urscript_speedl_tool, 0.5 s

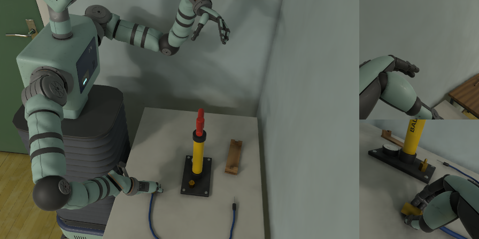R -96 1044 710, 16 89 42, 99 -11 -13, 16, tips 13 23 104, 18 51 105, 3 52 105. L 91 499 892, -24 59 -77, -90 18 41, 81, tips 13 10 103, 18 -89 104, 3 -90 105. Base. Camera 1799, 0 69 73, 100 0 0

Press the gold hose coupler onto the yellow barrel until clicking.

speedl(in_tool([0.019, -0.064, -0.029, 0.00, -0.17, -0.02]), a=5) # right
rq_move(255) # right
set_thumb([0.002, 0.030, -0.010]) # right
set_index([0.000, -0.016, -0.006]) # right
set_middle([0.000, -0.002, -0.004]) # right
speedl(in_tool([0.000, 0.000, 0.000, 0.00, 0.00, 0.00]), a=5) # left
rq_move(0) # left
set_thumb([0.000, 0.000, 0.000]) # left
set_index([0.000, 0.000, 0.000]) # left
set_middle([0.000, 0.000, 0.000]) # left
set_base([0.000, 0.000, 0.000])
